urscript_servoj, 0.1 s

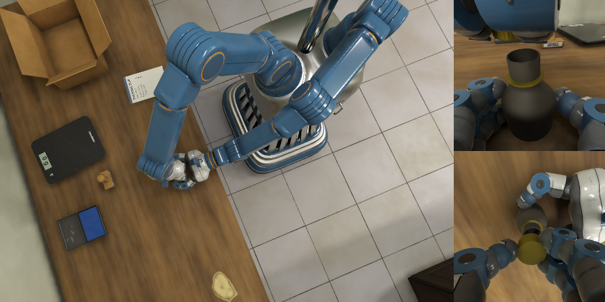R joints 72 13 9 110 -18 40 -121, 202 -561 876, 0 0 -100, 34 94 0, 18, tips 0 -22 115, 15 19 117, -16 20 117. L joints -57 101 14 64 142 38 -91, 199 -550 791, -4 -98 -20, -100 4 0, 42, tips 0 32 115, 15 -32 117, -15 -33 117. Torso joints 112. Camera 381 -444 1955, -16 7 -98, 38 93 0
servoj([1.2527, 0.2293, 0.1646, 1.9266, -0.3059, 0.6960, -2.1177]) # right
rq_move(214) # right
set_thumb([0.000, -0.022, 0.115]) # right
set_index([0.015, 0.019, 0.117]) # right
set_middle([-0.016, 0.020, 0.117]) # right
servoj([-1.0020, 1.7557, 0.2432, 1.1123, 2.4719, 0.6638, -1.5868]) # left
rq_move(161) # left
set_thumb([0.000, 0.032, 0.115]) # left
set_index([0.015, -0.032, 0.117]) # left
set_middle([-0.015, -0.033, 0.117]) # left
set_torso([0.112])

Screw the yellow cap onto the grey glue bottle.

servoj([1.2526, 0.2341, 0.1614, 1.9352, -0.3096, 0.6839, -2.1125]) # right
rq_move(248) # right
set_thumb([0.000, -0.015, 0.112]) # right
set_index([0.013, 0.013, 0.115]) # right
set_middle([-0.013, 0.013, 0.114]) # right
servoj([-1.0016, 1.7565, 0.2437, 1.1115, 2.4710, 0.6632, -1.5851]) # left
rq_move(193) # left
set_thumb([0.000, 0.026, 0.113]) # left
set_index([0.014, -0.027, 0.116]) # left
set_middle([-0.015, -0.027, 0.116]) # left
